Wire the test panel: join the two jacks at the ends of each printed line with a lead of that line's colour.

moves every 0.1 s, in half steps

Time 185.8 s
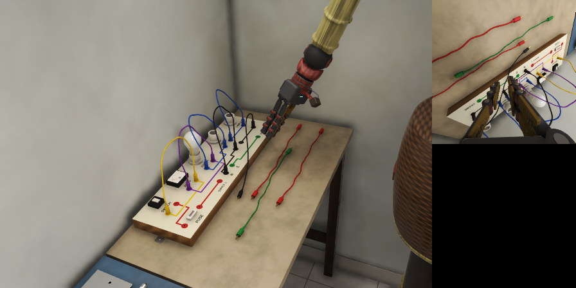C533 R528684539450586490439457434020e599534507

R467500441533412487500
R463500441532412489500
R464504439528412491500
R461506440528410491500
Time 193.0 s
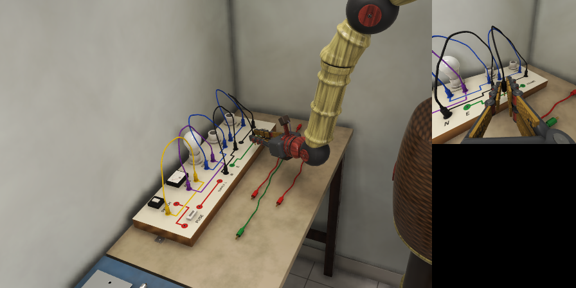C533 R516694550443525578581500558012e581575485

R457514574522484518500
R458512561515492511500e457558563
R468514544508496507500
R483510525
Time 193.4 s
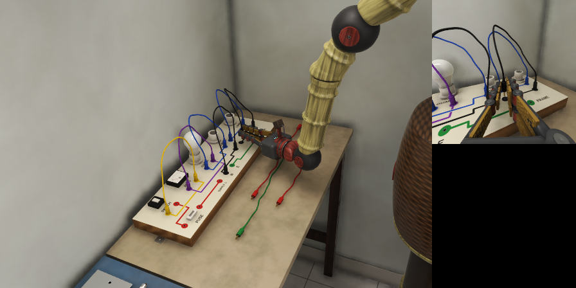C533 R507697562436511576576500565012e576588497

R495502509500498500500
hold
hold
hold
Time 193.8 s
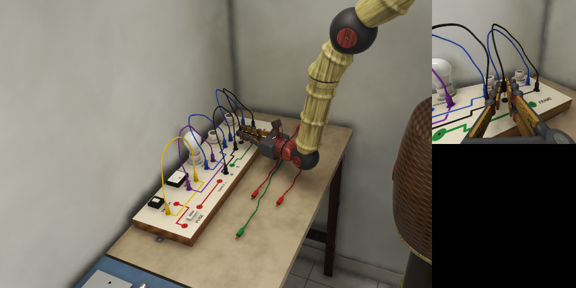C533 R506698563435511575576500565012e576589497

hold
hold
R503498499
R503498499
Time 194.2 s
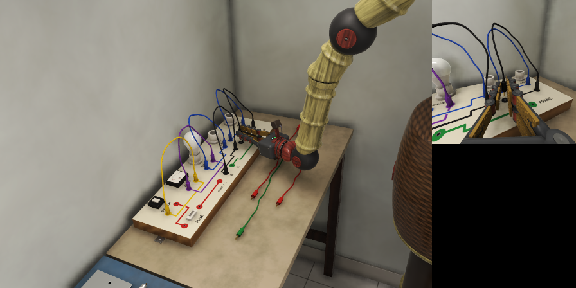C533 R506698563435511575576500565012e576589497

hold
hold
R503502499503500502500
R505508499
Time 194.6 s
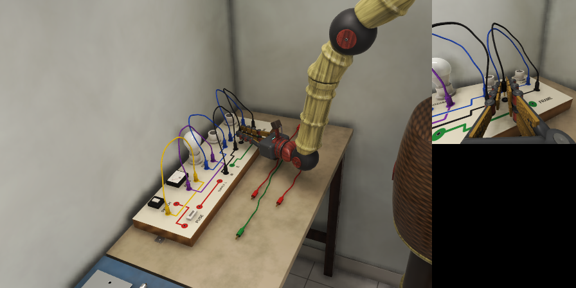C533 R506698563435510575576500565012e575590497

R505514499503502502500
R502510501
R502508501
R503504499
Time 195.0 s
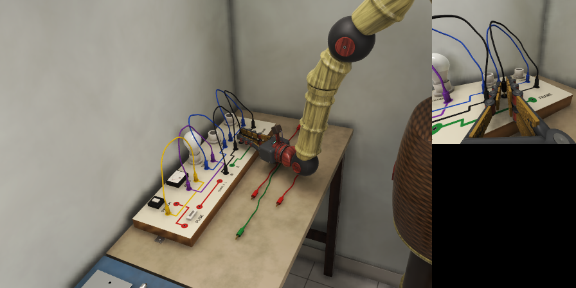C533 R506701563436508576576500565012e575594497

R502500501
R500500500
R503500499
R504500498
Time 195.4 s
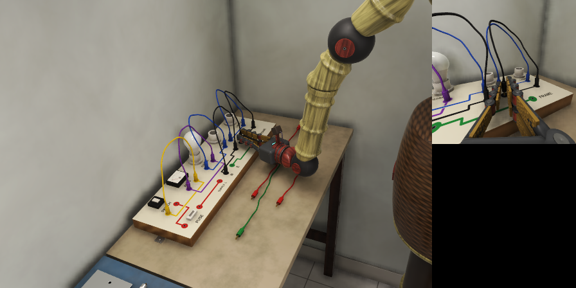C533 R506702563436508576576500565012e575595497

R504504498
R503508499
R503508499
hold
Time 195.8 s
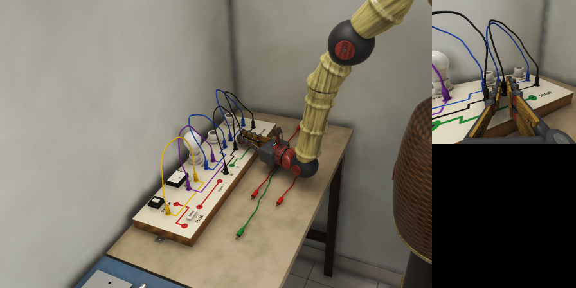C533 R506703563436508576576500565012e575597498

hold
hold
R503498499
R502496501498498499510
R500496500498498499507
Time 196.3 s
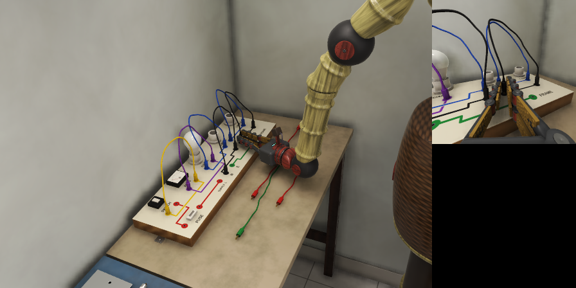C533 R506703563435508576576500565012e575596498

hold
hold
hold
hold
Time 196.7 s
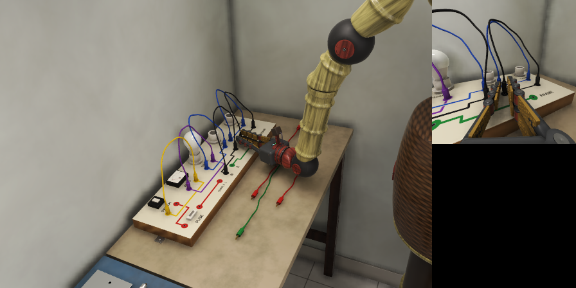C533 R506703563435509576576500565019e575596498

R504494500
R502486504495500497500
R499476506491500492500
R498468508487500490500
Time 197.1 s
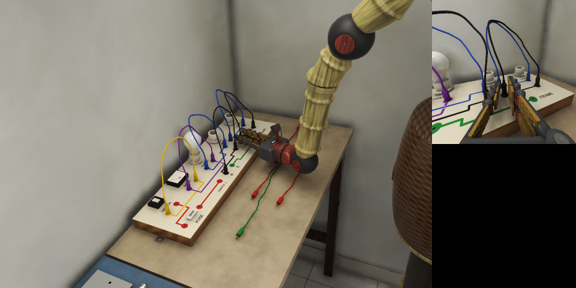C533 R505701564435513575576500565019e575591498

R500472507487502490500
R500482504492502493500
hold
R503498499
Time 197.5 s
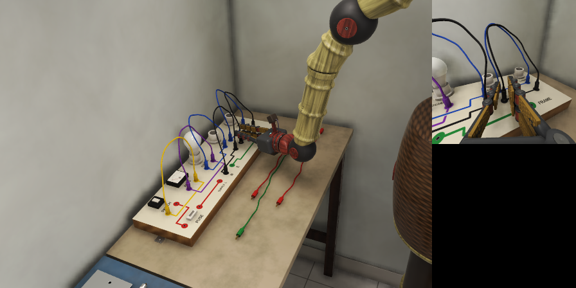C533 R505698565437520575576500565019e575583498

R503496499500500500488
hold
R503496499
hold
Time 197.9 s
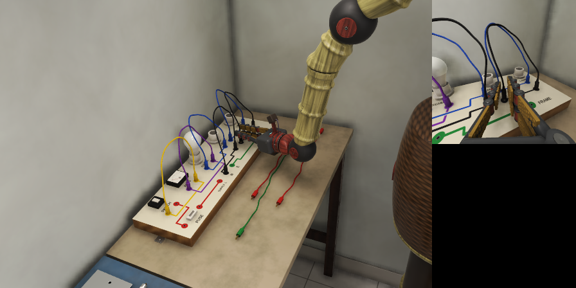C533 R505698565437521575576500565013e575583498

hold
hold
R502498501
R503506499
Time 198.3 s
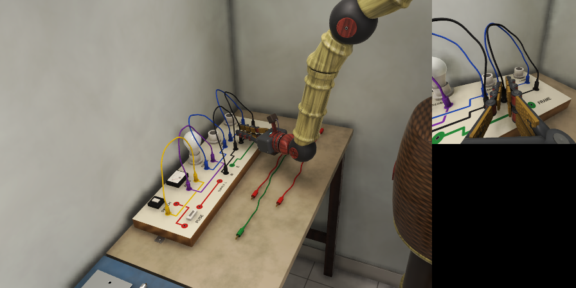C533 R505698565437521575576499565009e575583498

R504516498
R506528494
R508536493
R508542493
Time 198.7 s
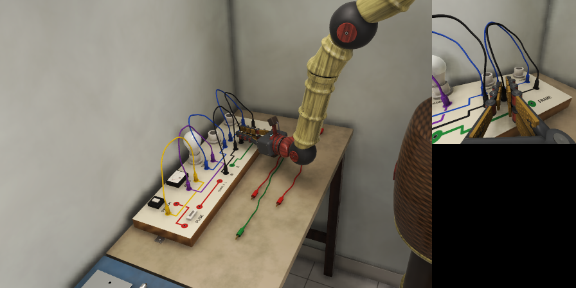C533 R505700565437518575577499564009e575587498

R510542492
R511540493
R511540493
hold
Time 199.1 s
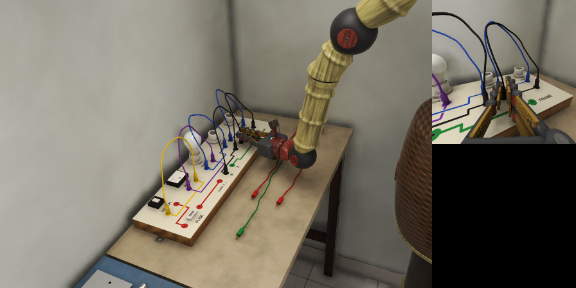C533 R505700565437515576577500564009e574590499

hold
R506520497491498492500
R503502499491498492511
R502498501
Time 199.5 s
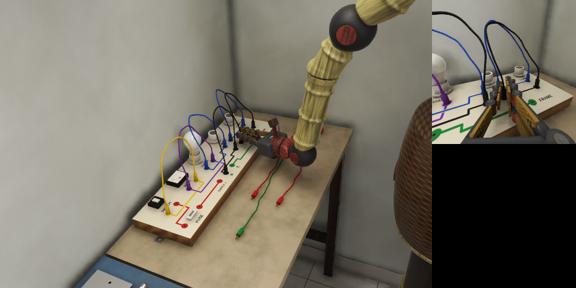C533 R505700565436518575576500565009e575588499

hold
hold
R503498499
hold
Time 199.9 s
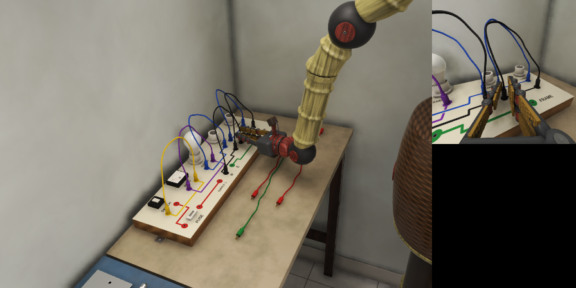C533 R505700565436520575576500565020e575586499

hold
hold
hold
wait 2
R503496499
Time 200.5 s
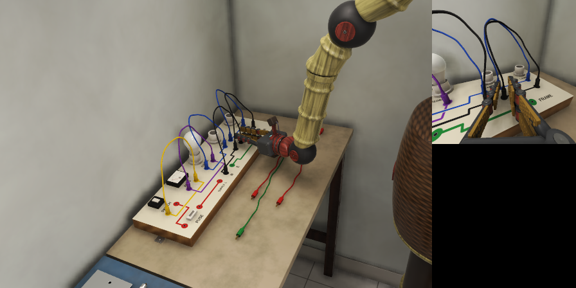C533 R505700565437520574576500565020e575586499

hold
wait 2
R517492482500500500505
R533486464497504498500
R547474444487514490500
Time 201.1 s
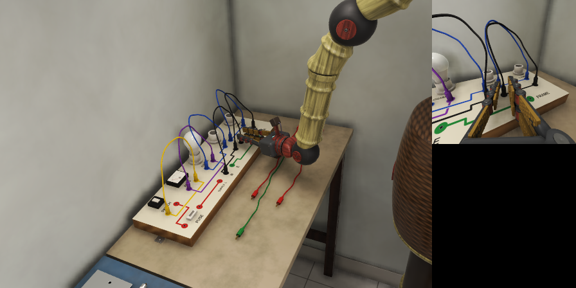C533 R508700562437522575577500564020e575583497

R548458433475524483500
R547450432466534478500
R543452437460540477500
R533458443457542479500
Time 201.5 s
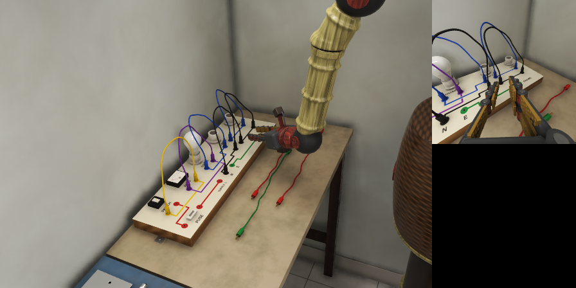C533 R518691549458545579588500547025e574560484

R523460441453542482500
R511466430451540485500
R499472418450540487500
R487480402449540491500
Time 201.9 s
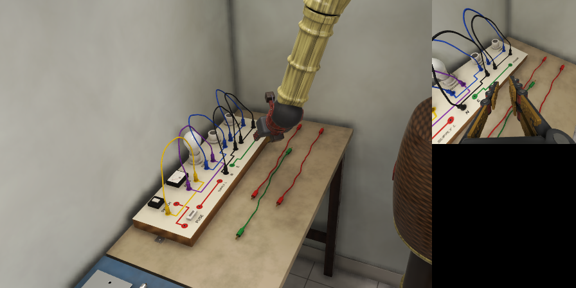C533 R521685535486572568598500521025e572539478

R477486392450540494500
R471492388453538498500
R466496388455536502500
R463500388459534504500
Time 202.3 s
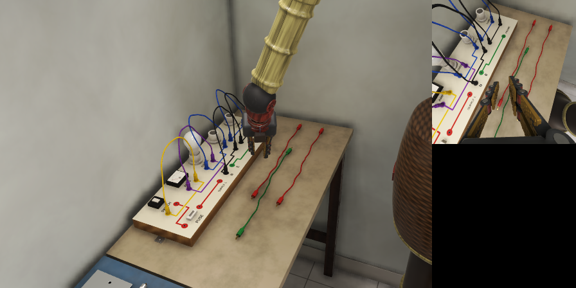C533 R516684513502590543600500494025e565529474

R461504389459532506500
R461508389461530507500
R460512391464528509500
R461518392465528512500
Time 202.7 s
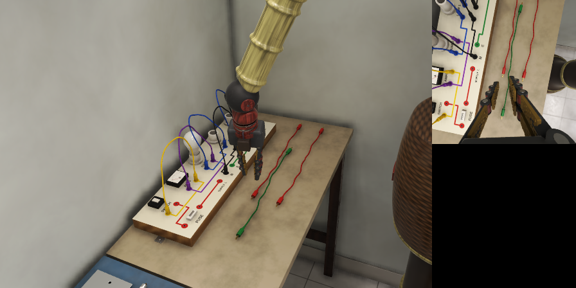C533 R508686491505598519596500473025e559527470

R463524393465528512500
R465536396466528515500
R465550405470526515500
R479568430477518512500
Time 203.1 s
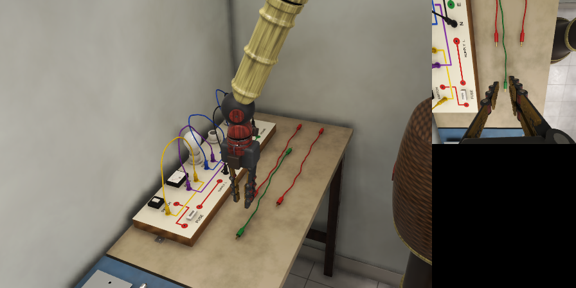C533 R501693470498600498589500454025e555533467

R486574457486510508500
R496566484493506505500
R498546496
R502524501
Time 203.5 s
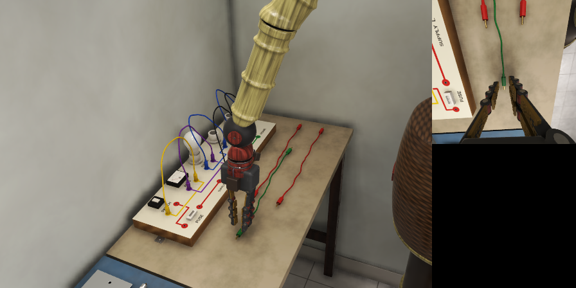C533 R499707464495600492587500450025e550543466

hold
hold
hold
hold
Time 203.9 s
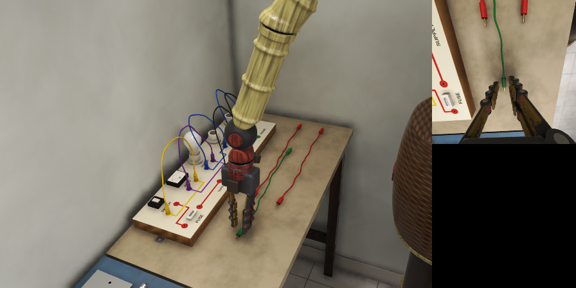C533 R499708464494599491587500450025e550544467

R502504501498500499500
R502510501499500497500
R503518502
R502518501
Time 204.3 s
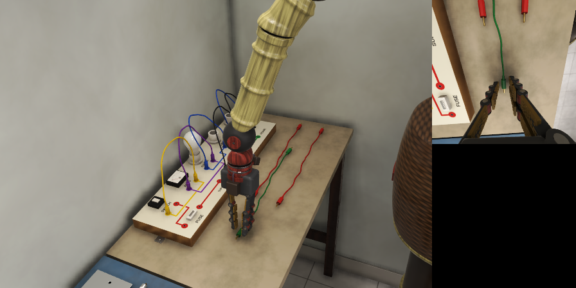C533 R499710464496600491586499450025e549547467

R503516502
R502510501
hold
hold
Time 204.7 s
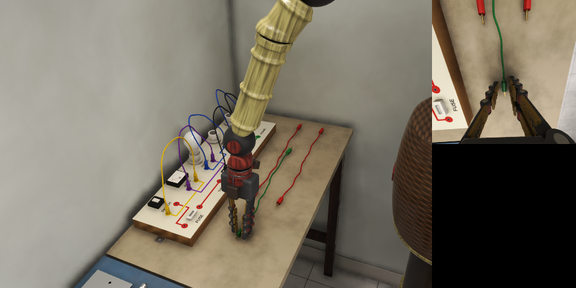C533 R499713464496600491587499450025e548549467

hold
R503500499500500500475
hold
hold
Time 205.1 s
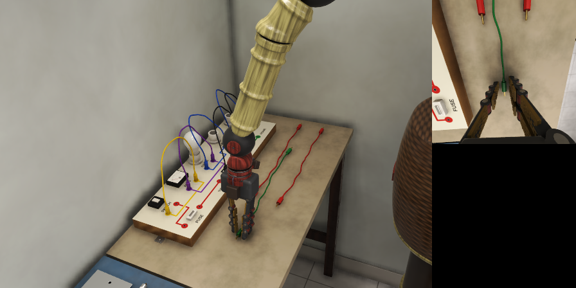C533 R499713464496600491586499450025e548549467

hold
hold
hold
hold
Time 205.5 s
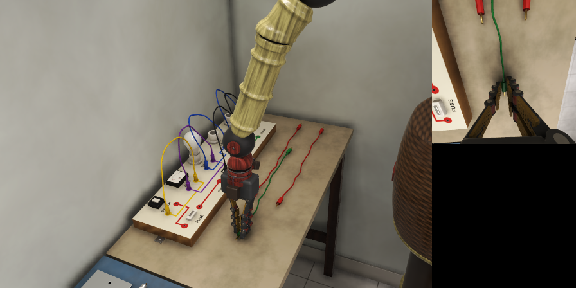C533 R499713464496600491586499450013e548549467

hold
hold
hold
hold
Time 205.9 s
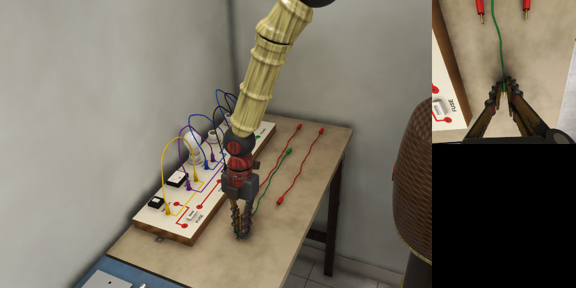C533 R499713464496600491586499450012e548549467

hold
R502474504
R502452508503496499500
R504428528513482494500
R510426550525466489500
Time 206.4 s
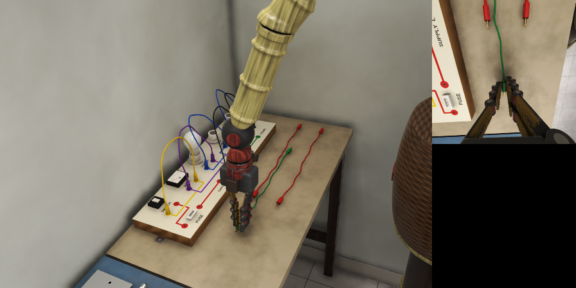C533 R499706466498600494589499454012e550543467

R512434567533456487500
R512450574540454486500
R513462577543454490500
R512468574545452494500
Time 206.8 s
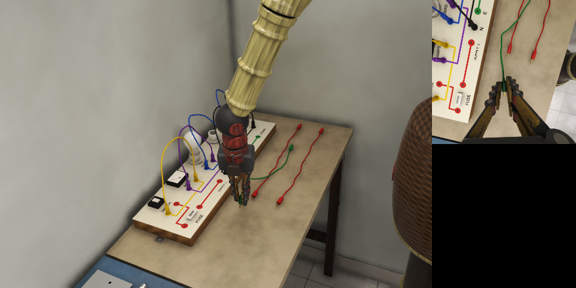C533 R501695480503598519599500484012e552536464

R518474573546452497500
R517476570546454501500
R518480568546454504500
R516484565546454508500
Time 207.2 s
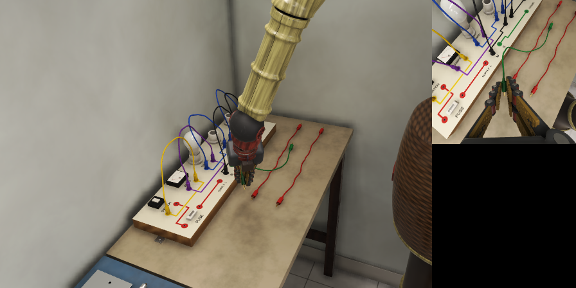C533 R504691495492588547599500516012e557536461

R517492563548456514500
R515494562548458517500
R515500557546460520500
R512504555546460524500
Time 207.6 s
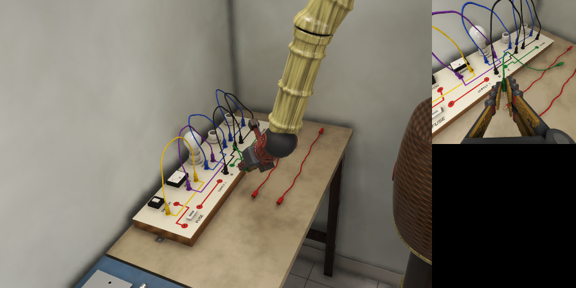C533 R506690507468568566590500544012e565544461

R511510553544460528500
R507512551543460530500
R503514555543462534500
R494516559539464537500
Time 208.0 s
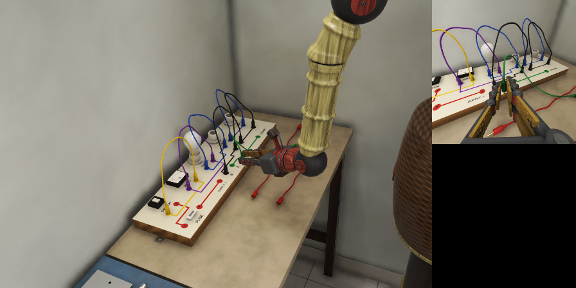C533 R506692518438538569574500567012e568563469

R477518559532470533500
R463518555525478529500
R465516544517488519500
R477516528508494510500
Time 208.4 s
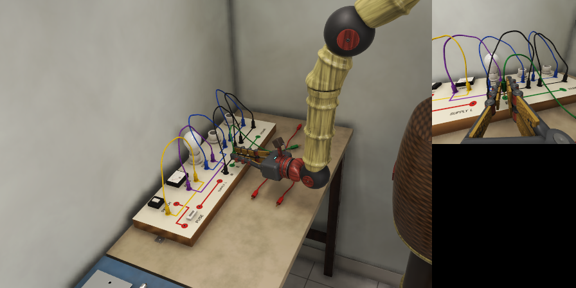C533 R499697529423513562563500578012e568585481

R488508512
R500502504
hold
hold
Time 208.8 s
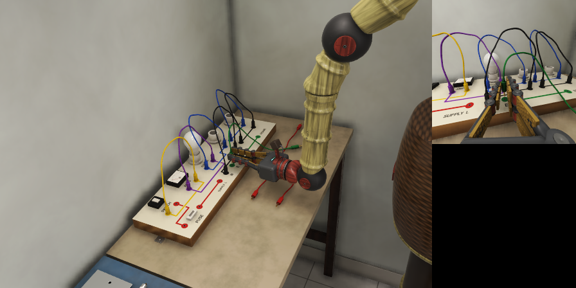C533 R498698531422511562562500578012e568587483

hold
hold
R502502501501500503500
R503508499502500504500
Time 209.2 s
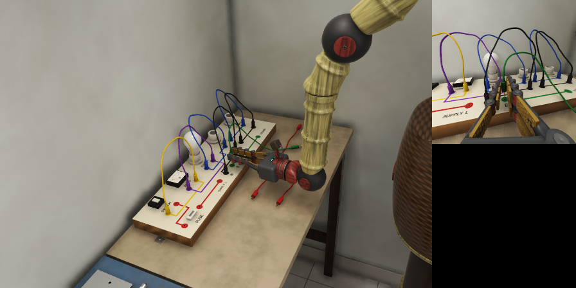C533 R498699531422510562562500578012e568588483

R503512499
R502510501
R502508501
R503506502
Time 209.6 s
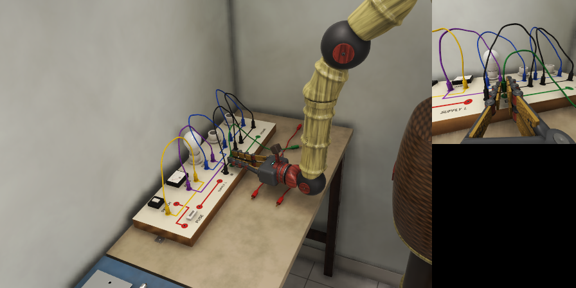C533 R497702531422509562562500578012e568592483

R502502501
R501500503
R502498501
R504500498
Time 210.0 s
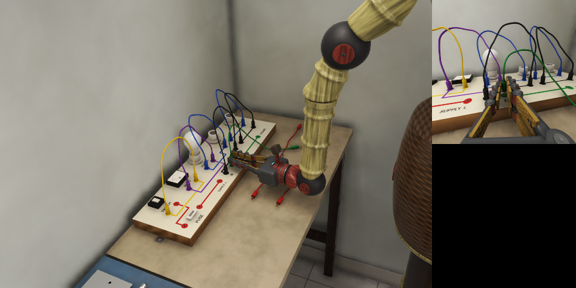C533 R498702531422509562562500578012e568592483

R503504499
R503508499
R503506499
hold
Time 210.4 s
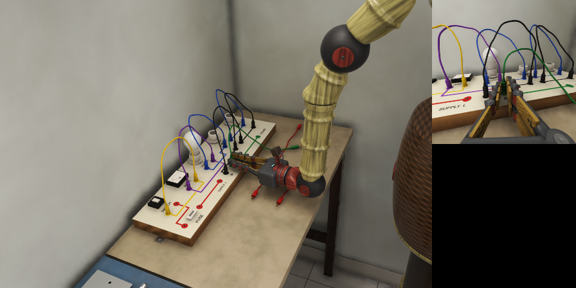C533 R498704531422509562562500578012e567594483

hold
R502498501
R502498501500498500510
R502498501500498500507
hold
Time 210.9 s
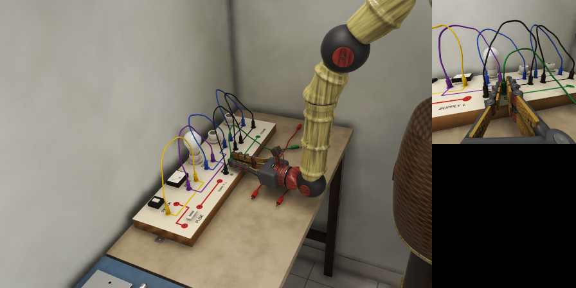C533 R498704531422509561562500579012e568594484

hold
hold
hold
R501496503
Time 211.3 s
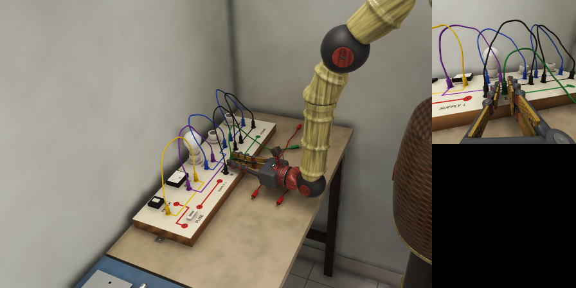C533 R497704531422509561562500579019e568594483

R500486504496502495500
R499476506492500490500
R496468507490500489500
R500472504490500489500
